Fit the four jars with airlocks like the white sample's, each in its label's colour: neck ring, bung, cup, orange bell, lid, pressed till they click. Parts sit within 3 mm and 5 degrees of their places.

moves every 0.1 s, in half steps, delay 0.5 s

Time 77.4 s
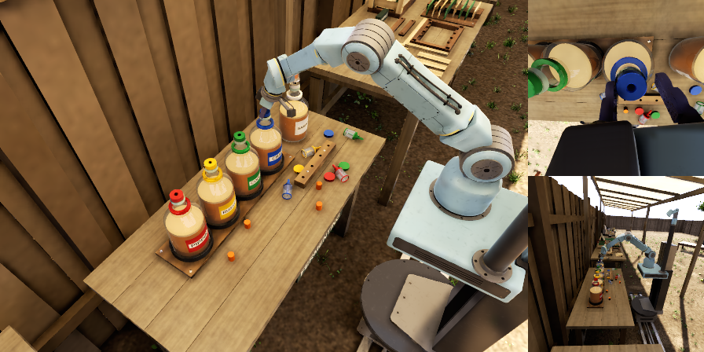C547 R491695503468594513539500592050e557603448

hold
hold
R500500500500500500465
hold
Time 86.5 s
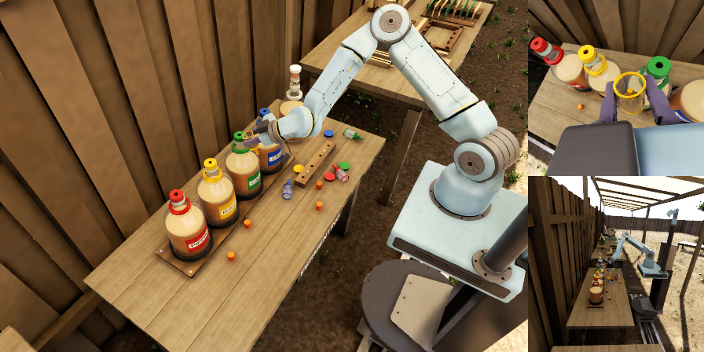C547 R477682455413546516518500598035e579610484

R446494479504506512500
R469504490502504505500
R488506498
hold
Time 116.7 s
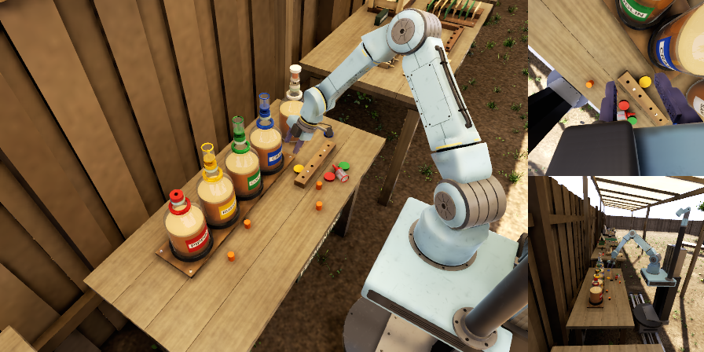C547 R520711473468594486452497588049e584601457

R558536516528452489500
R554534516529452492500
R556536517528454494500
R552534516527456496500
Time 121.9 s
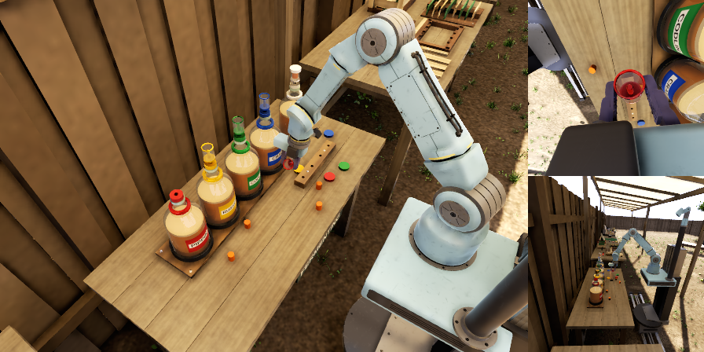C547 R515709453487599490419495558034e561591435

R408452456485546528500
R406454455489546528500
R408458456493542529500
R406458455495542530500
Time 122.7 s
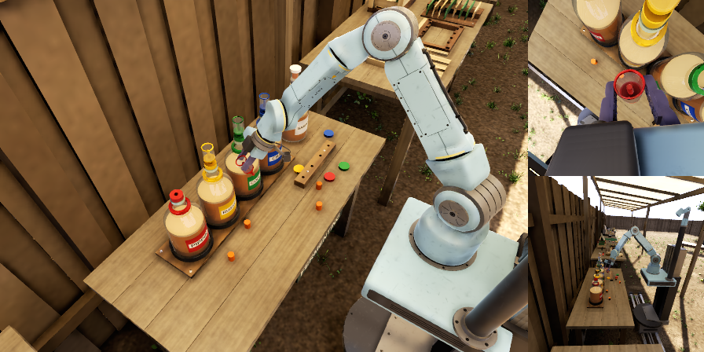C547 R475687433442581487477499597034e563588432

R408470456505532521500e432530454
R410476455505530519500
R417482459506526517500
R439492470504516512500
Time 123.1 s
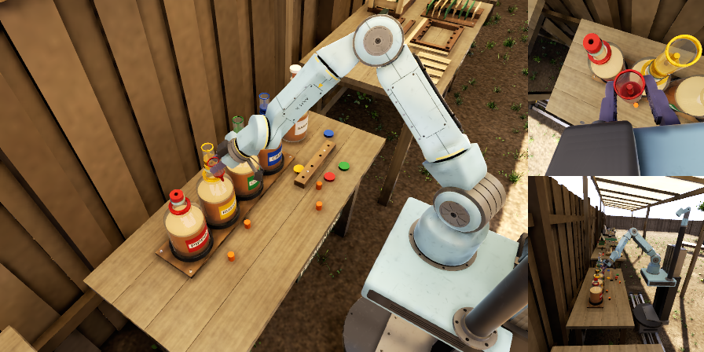C547 R455679423425566506507500600034e557592432

R462502481502508505500
R483504494
R494502498502500501500
hold
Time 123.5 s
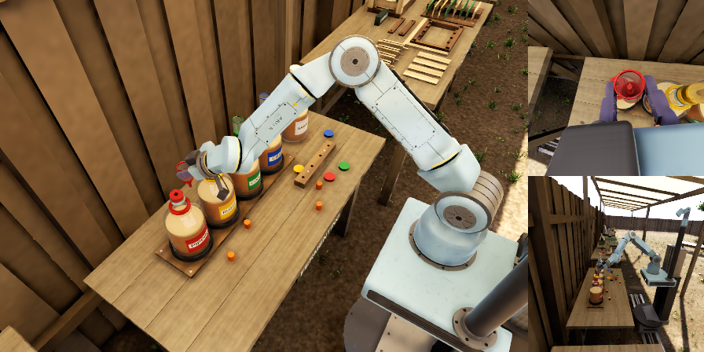C547 R435673413420554525531501595034e543598423

hold
R501502498
R501506498
R499510497
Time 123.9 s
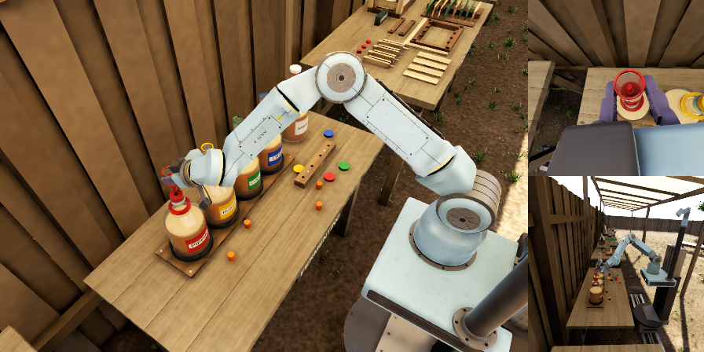C547 R428672410419550531536500593034e535603416

R499514497
R501516498
R500516500
R500514500
Re497508507
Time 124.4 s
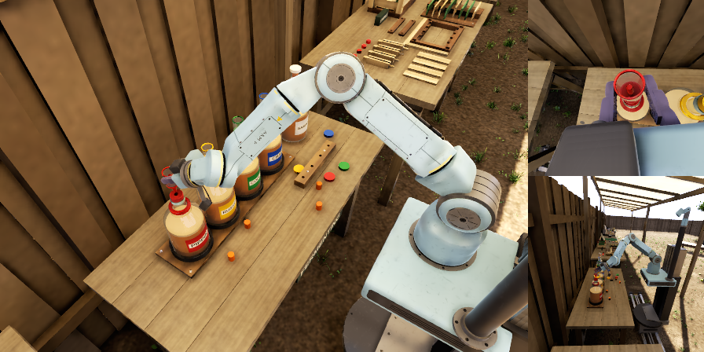C547 R428673410419550531536500593034e535603417

hold
hold
R500500500
R500502500
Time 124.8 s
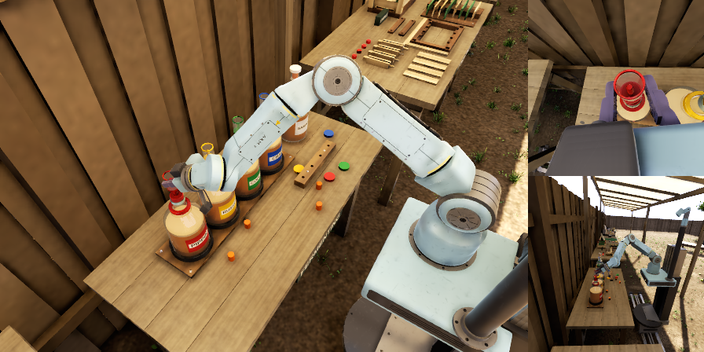C547 R428676410419550531536500593034e534605417

R500510500
R500520500
R500526500
R500526500
R501530498
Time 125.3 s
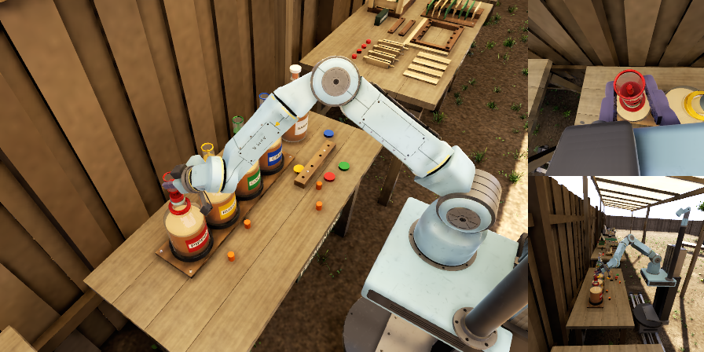C547 R428677410419550531536500593034e533606418

R499538497
R499540497
hold
hold
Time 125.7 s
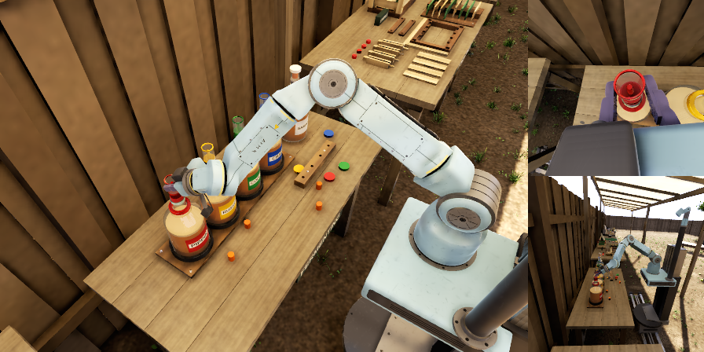C547 R428680410419550531536500593034e532608418

R499522497
R499506497
R499504497e503498503
R499504497497500497514
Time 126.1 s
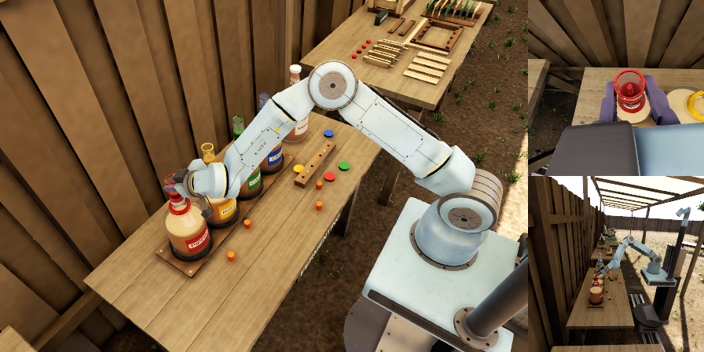C547 R428681410418547532536498593034e531609418

R501502498
hold
R500498500
hold
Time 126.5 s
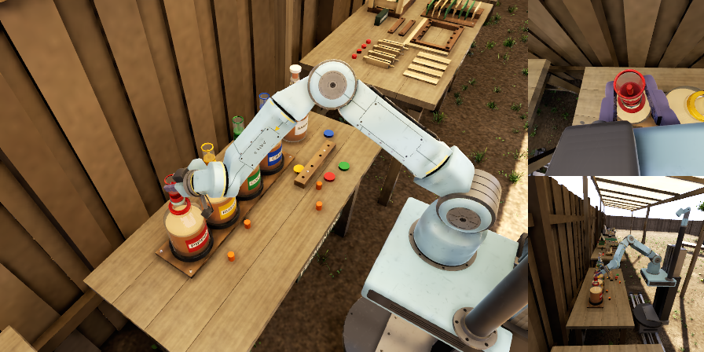C547 R428681410418548532536500593034e532608418

R500500496
R502498490
R511492487
R524488488
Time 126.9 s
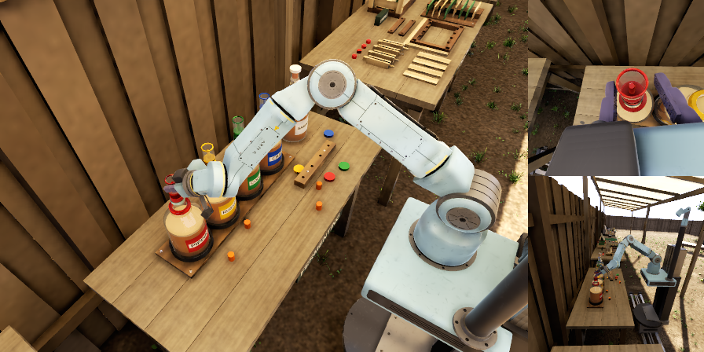C547 R428681410419549531536500593049e532609419

R529498492499500497500
R529516492498500495500
R535548488495498490500
R544572485494498483486e495518513
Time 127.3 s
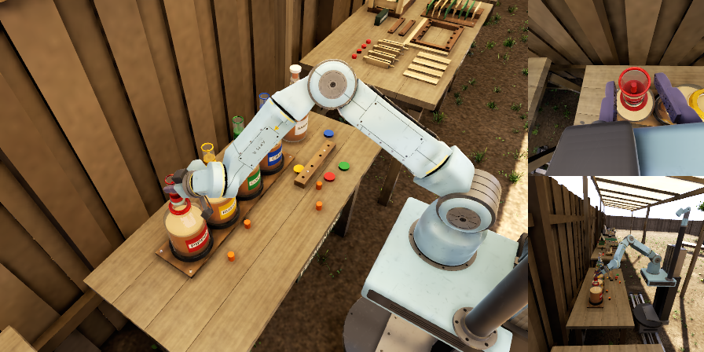C547 R429680408419550531536500593048e532608418

R551590485490498475500e492524516
R553598486489496472500e487526510
R551600485489496468500e485528505
R551600485488496465500
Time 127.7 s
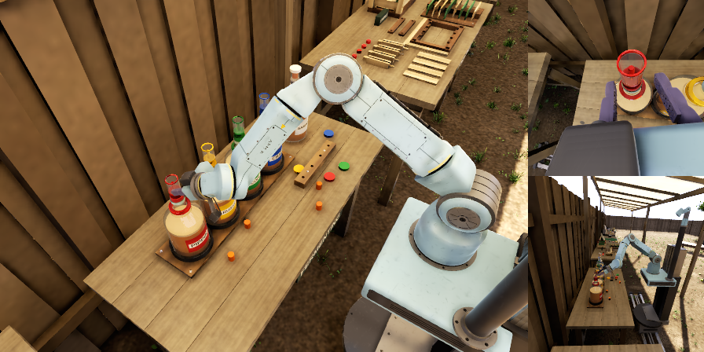C547 R435682406420552530536500593049e534605418

R549602485488496465500
R549600485489496468500e475540497
R546604486489496468500e472550500
R540602490491496469500e473554498
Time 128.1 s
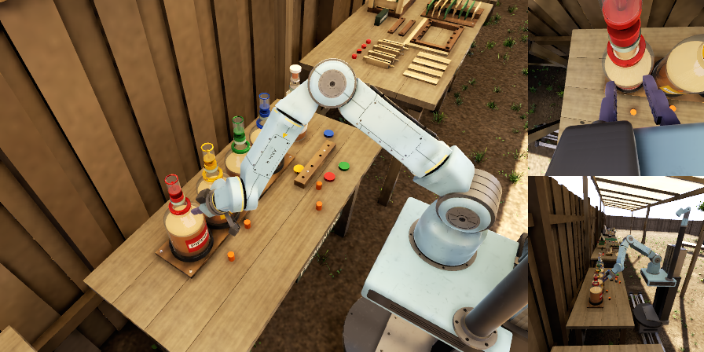C547 R446701403431568525533500594035e533609420

R533598491491496473500e473560498
R524590492493496478500e477562500
R515570495497498486500e481554499
R507546498
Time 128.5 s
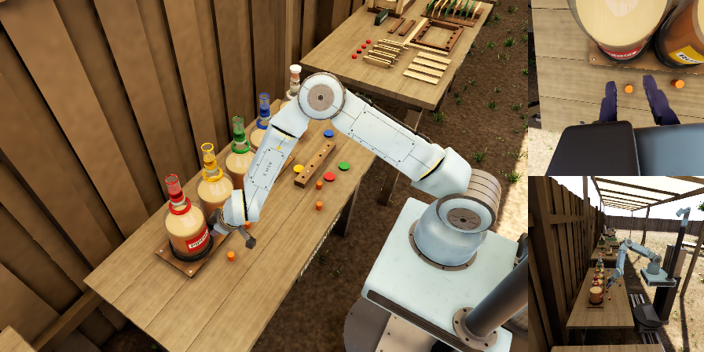C547 R456723399449585516531500595034e528617420

R503520499
R500506500498500499500
hold
R500500500500500500500
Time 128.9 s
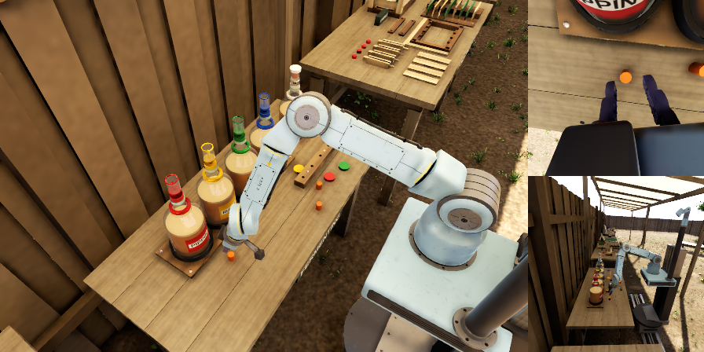C547 R463744398466593510528500596035e522630420

hold
hold
R500514500
R500530500
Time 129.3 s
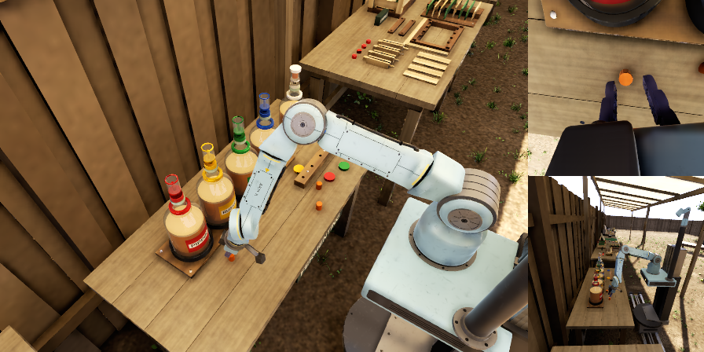C547 R463748398467594509528500596035e521635420

R500536500
R500530500500500500483
R502518501
R501506503
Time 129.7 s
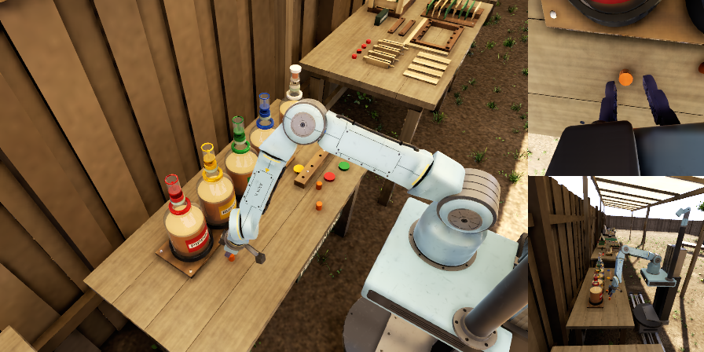C547 R463749398467594509528500596035e521635420

hold
R501500503500500500494
hold
R500496500
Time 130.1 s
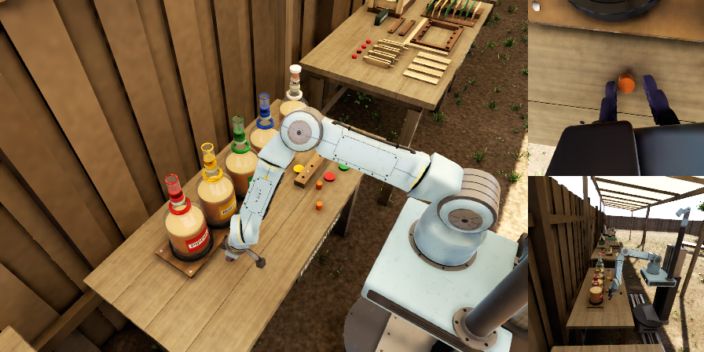C547 R463756397467594509528500596032e519640420

R498480499497500501500
R499462497490502503500e515474521
R500448496475506510500
R497444492457508518500
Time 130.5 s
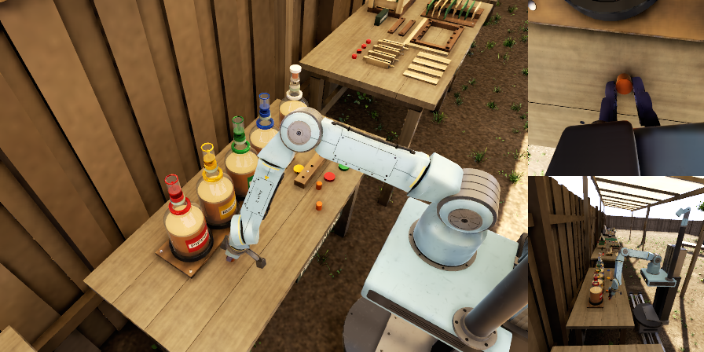C547 R464756398467594509528500596021e519641420

R495440492447508520500e566500602
R495438492445508521500
R495436490444508523500
R494430489442510523500
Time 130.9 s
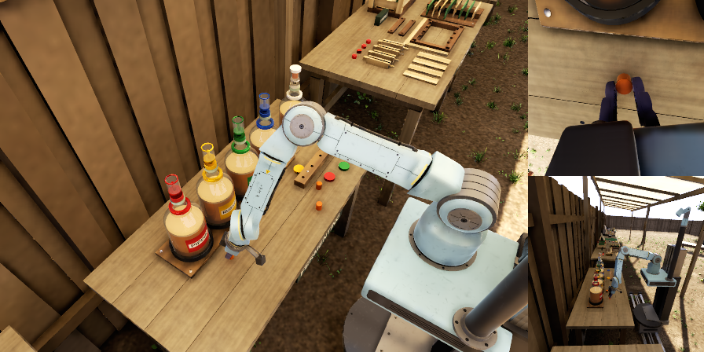C547 R463750398466594505529506595021e521637422

R491420495444510523500
R491406495448508523500
R490396498468504516500
R487396499
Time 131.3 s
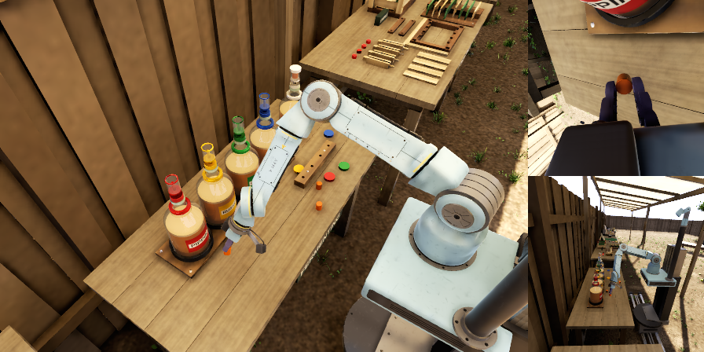C547 R462737396452583474531545584021e533637441

R487408501506496500500
R487424506514494497500
R487434506517496494500e479370400
R482434508524494492500e481380383
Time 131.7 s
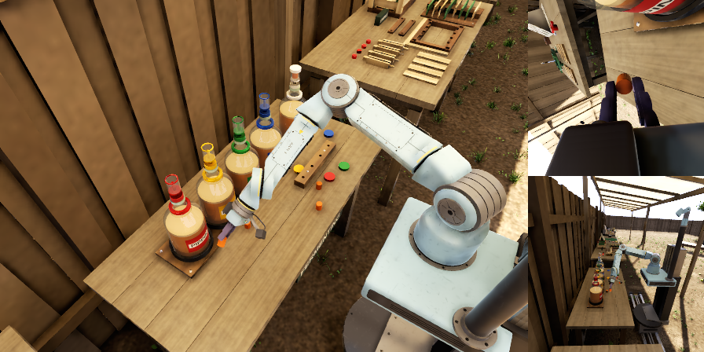C547 R461719395438560450526577559021e549645459

R480434512530492490500e479388365
R475430514534492490500e483406361
R468430517539492487500e484434369
R462432522543490484500e481458381
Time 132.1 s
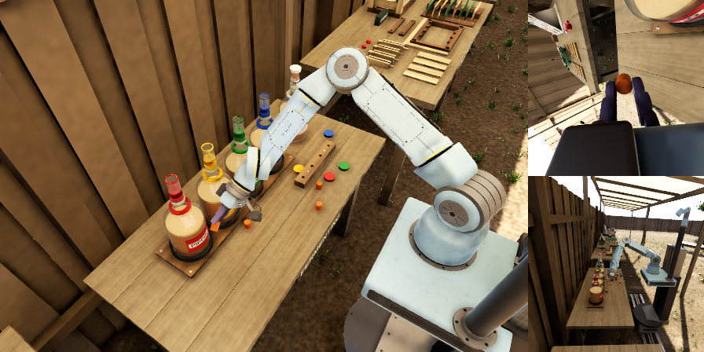C547 R458700395439562451525574563021e548619447

R451436528545490483500
R438438538550488483500
R431450540550488483500
R429468539543492484500
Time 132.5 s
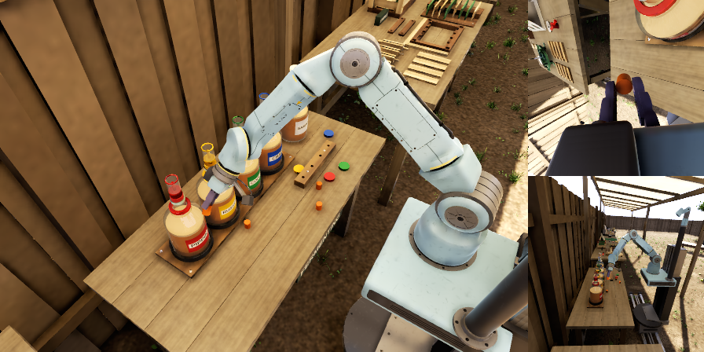C547 R454685398447576463525555579021e544595421

R434486537533494487500
R453504527520494493500
R475514514
R489510506
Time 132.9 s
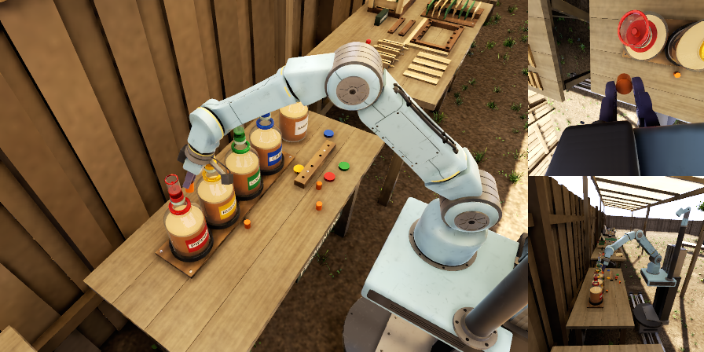C547 R443671404459591489523522595021e538591397

R497506501502500501500
hold
R500500500
R499502502
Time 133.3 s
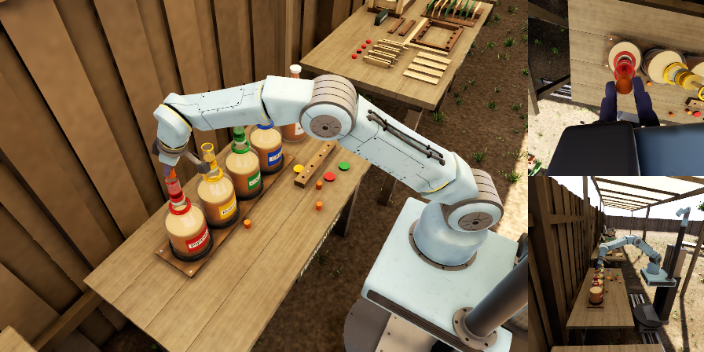C547 R431668411466594506519501598021e527603390

R499508497
R500512494
R500518496
R501520498
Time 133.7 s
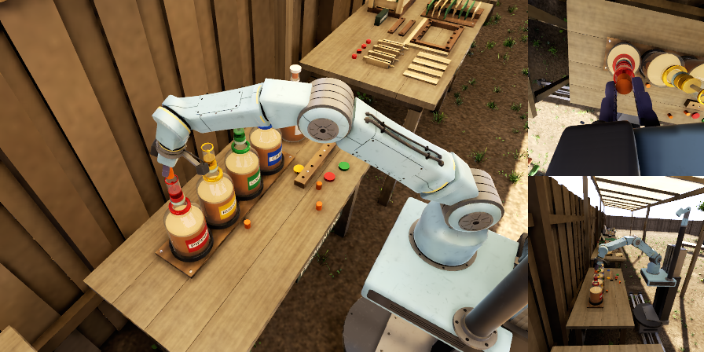C547 R430669411466594507519500598021e526604390

R500522500
R500520500
R502516501
R500510500
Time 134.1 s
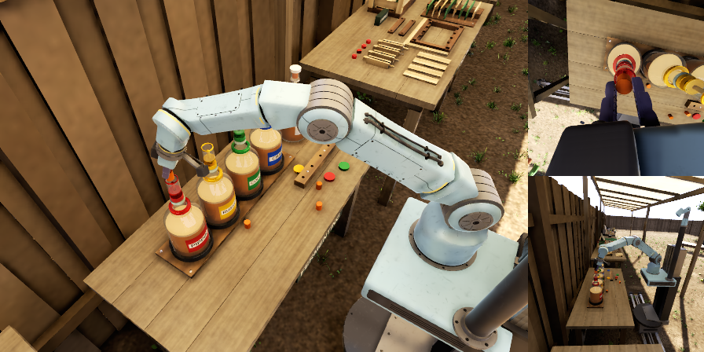C547 R430670410466594507519500598021e526605390

hold
hold
hold
R502500501500500500510
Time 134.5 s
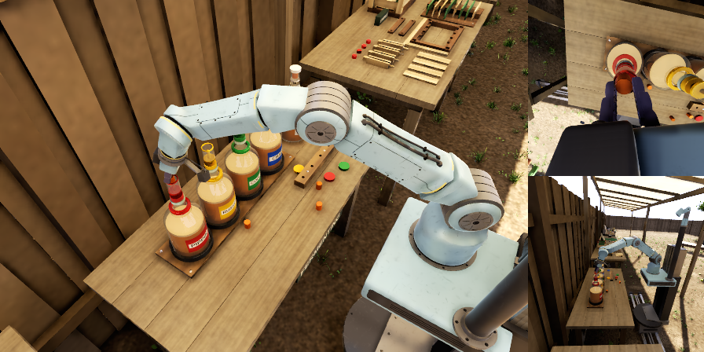C547 R430675410466594507519500598021e525606390

hold
hold
hold
hold
R500500500500500500492
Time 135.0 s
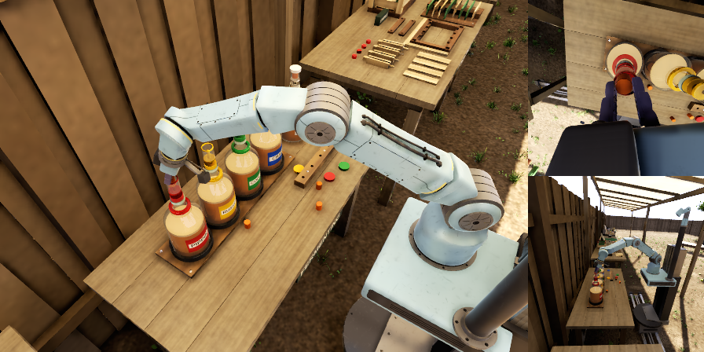C547 R430676410466594507519500598021e525606390

hold
hold
hold
R498496499500500500509
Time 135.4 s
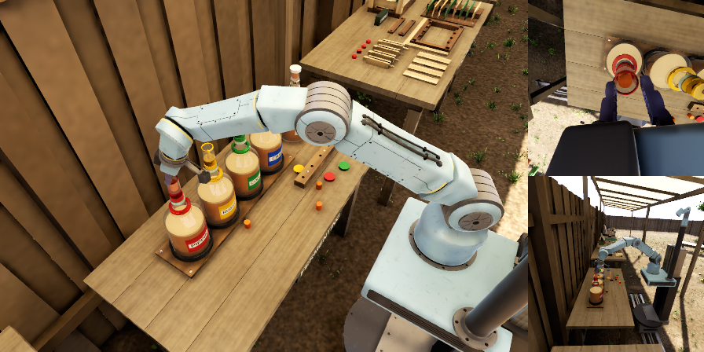C547 R430676410466594507519500598031e525606390

R501492498
R510488497
R520488497
R540496501500502500500
R560512506500504500503
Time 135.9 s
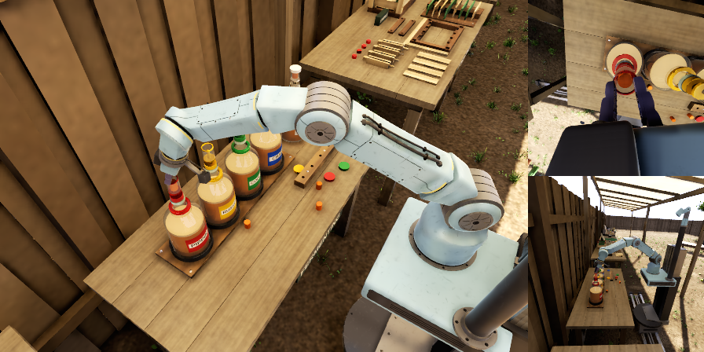C547 R430676410466594507519500598023e525606390

R577534512500506500500
R582554516499506497500
R578572519499508497500
R570580523500510500500
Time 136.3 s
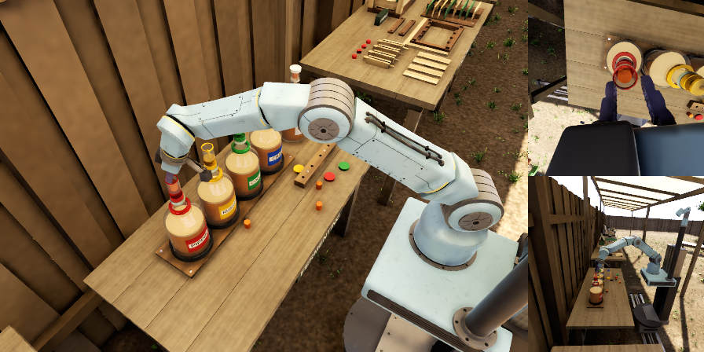C547 R432674410466594507519500598032e527603389

R563586524500510500500
R556590526500510500500
R550596526500510500500
R546598526501510498500
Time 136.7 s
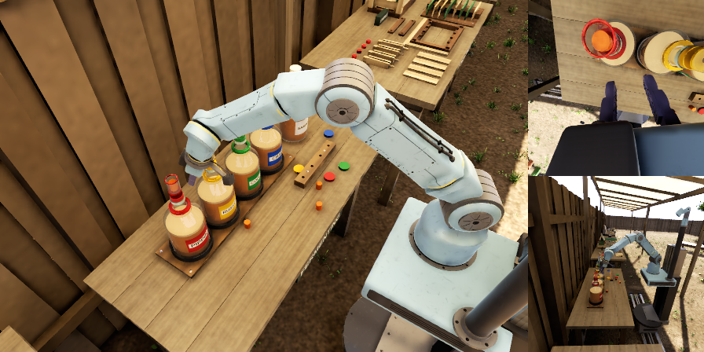C547 R447680412467594508523500597035e534594390

R539598528501510498500
R533600526500510500500
R530604527500510500500
R527602525500508500500
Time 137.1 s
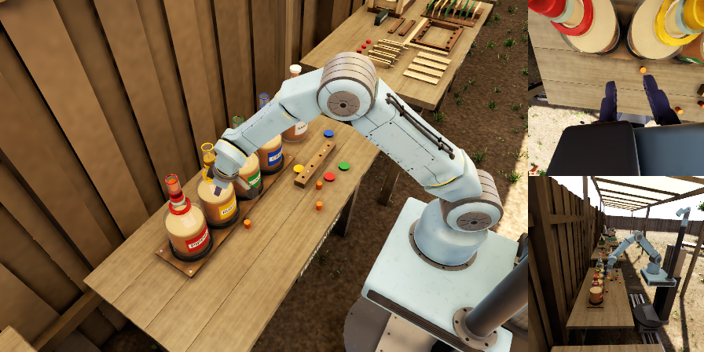C547 R461699418467594510530500595035e534594394

R523600524500508500500
R516590519500506500500
R508570512
R504546506
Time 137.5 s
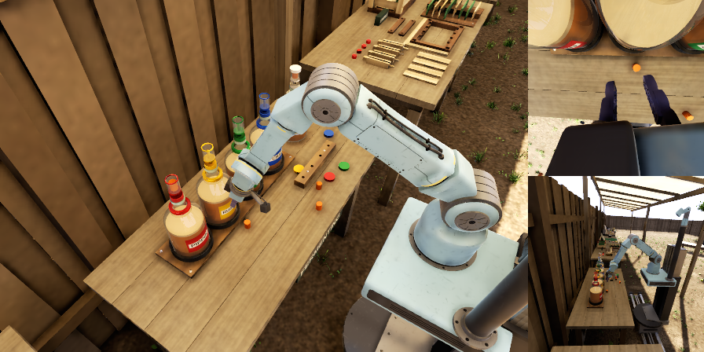C547 R470720423468594513537500593035e528604401

R501522503
R499506502
hold
hold
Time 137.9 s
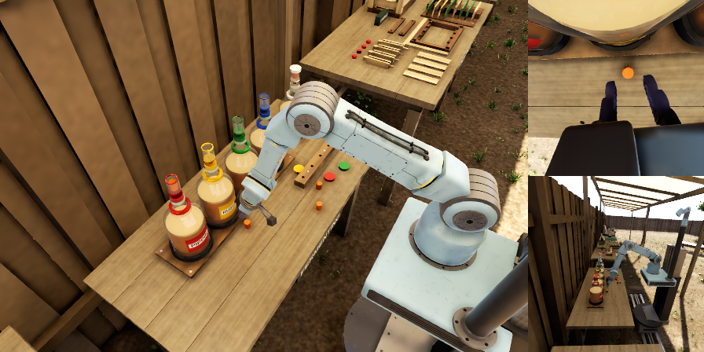C547 R475742429469594514543500591035e522619409

R501514498
R503530499
R503536499500502500500
R502530501502502501483
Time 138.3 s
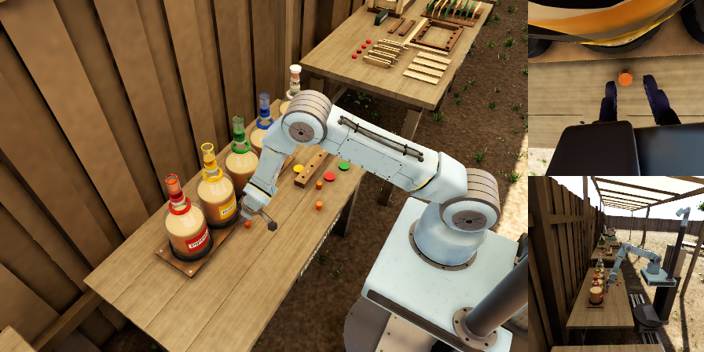C547 R475748430469594514543500590035e520625410

R500516500
R501506503500500500500
hold
R501500503500500500494
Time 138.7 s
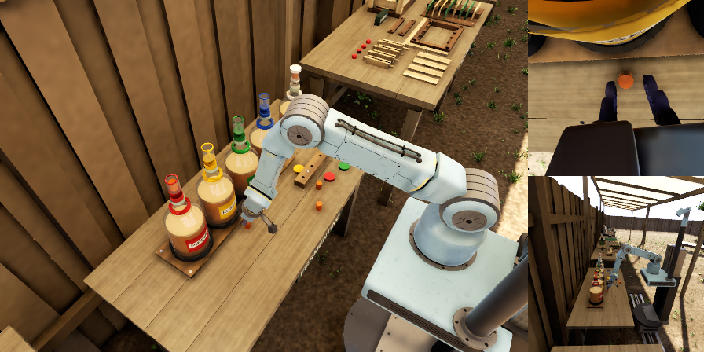C547 R475753429469594514543500590035e519627411

R500500500
R500496500
R500482500
R501464498
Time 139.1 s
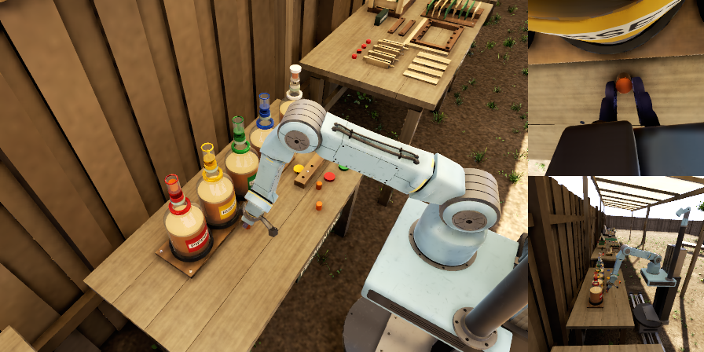C547 R476756430469594515544500590021e518631411

R501438496
R503414497
R506402496500498500500
R504400495
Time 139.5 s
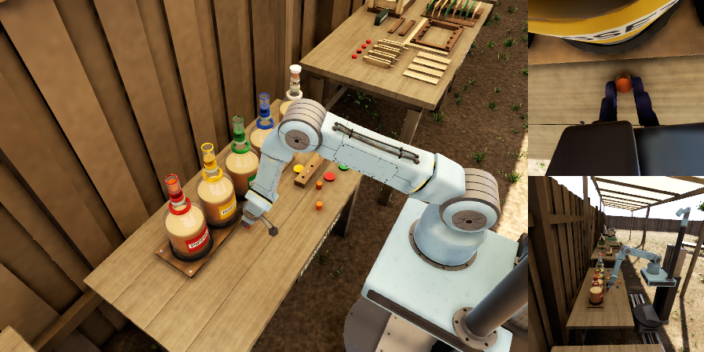C547 R476755430469594515543500590020e518631411

R502398494
R502400494498498499500
R499400497
R497400501500498500500
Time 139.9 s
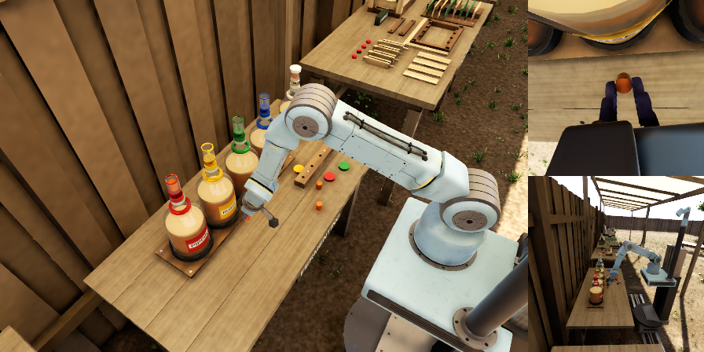C547 R476740429469594515543500590020e522619409

R491398501
R486400503500498500500
R479400509
R473402513500498500500
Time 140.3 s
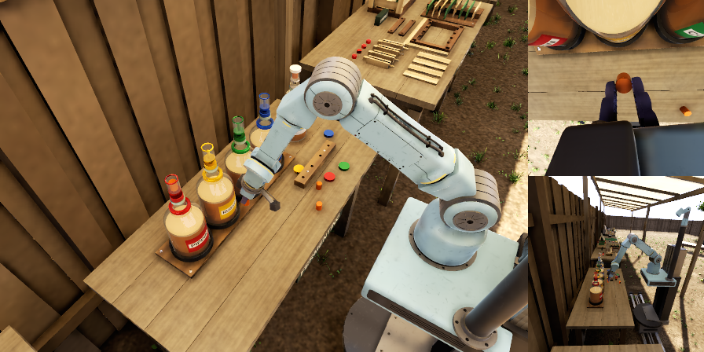C547 R477718428469594514542500591020e531602404

R463406518
R454414525500498500500
R442424533
R434436539500498500500
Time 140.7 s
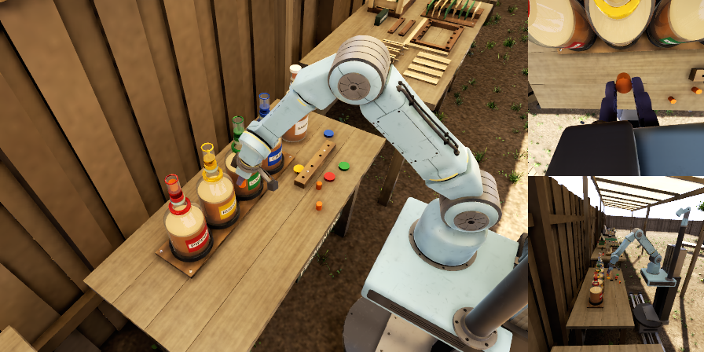C547 R475695429469594514541500591020e541589399

R431460540
R438480538
R458498527
R475506514
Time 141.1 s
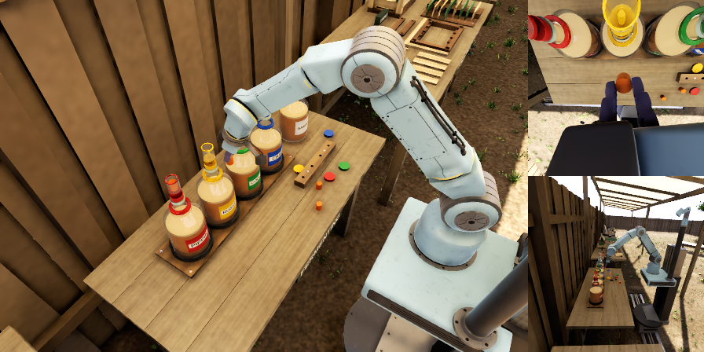C547 R466675433468594514540500592020e546584397

R489506506
hold
R502502501
hold
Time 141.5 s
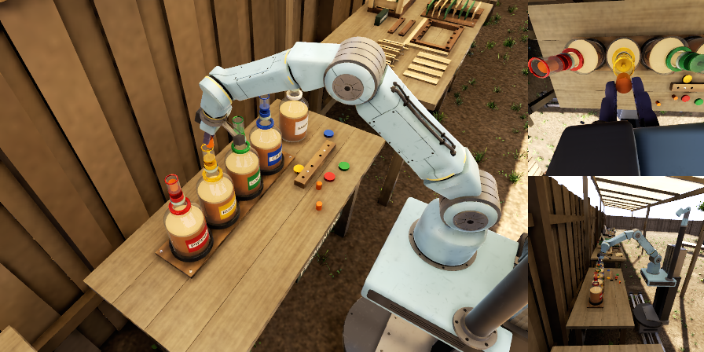C547 R453668441469594514539500592020e539591402

hold
R501504498
R503510497
R501518496e494504493
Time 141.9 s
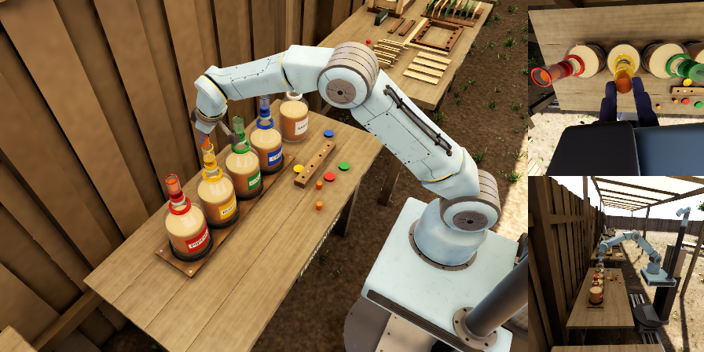C547 R451668443468594514539500592020e537594403

R501522498
R501524498
R502522501
R500514500
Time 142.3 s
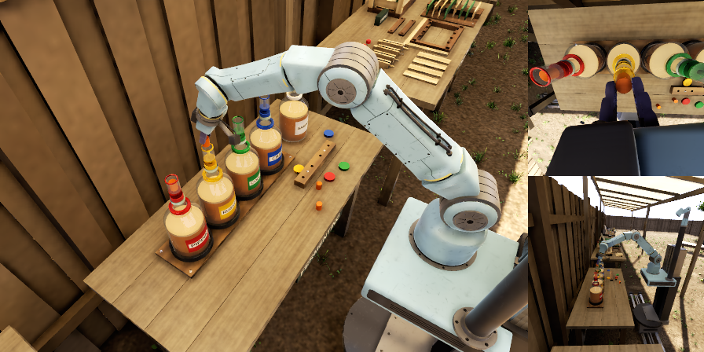C547 R451669442468594514539500592020e537594403

R498508499
R500504500
hold
hold
